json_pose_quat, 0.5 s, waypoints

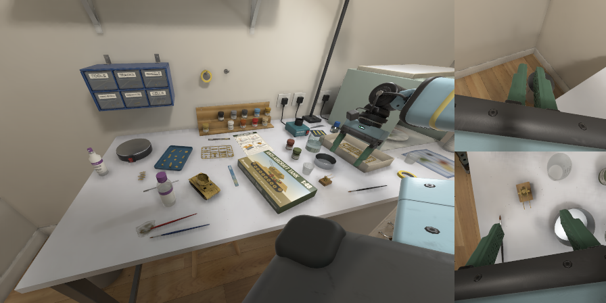R 242 -682 110, 13 28 -95, 93 -37 1, 80. L 581 244 181, 86 30 -42, 33 -94 0, 11. Base. Head -45 35. Camera 214 -62 447, 58 -58 -57, -71 -71 0
{"right": {"position": [0.242, -0.682, 0.110], "rotation": [0.083, -0.817, -0.554, -0.134], "gripper": 0.080}, "left": {"position": [0.581, 0.244, 0.181], "rotation": [0.090, -0.829, -0.142, -0.533], "gripper": 0.011}, "base": [0.000, 0.000, 0.000], "head": [-0.785, 0.610]}

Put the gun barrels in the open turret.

{"right": {"position": [0.239, -0.681, 0.090], "rotation": [0.082, -0.816, -0.558, -0.128], "gripper": 0.040}, "left": {"position": [0.581, 0.244, 0.182]}, "head": [-0.783, 0.611]}
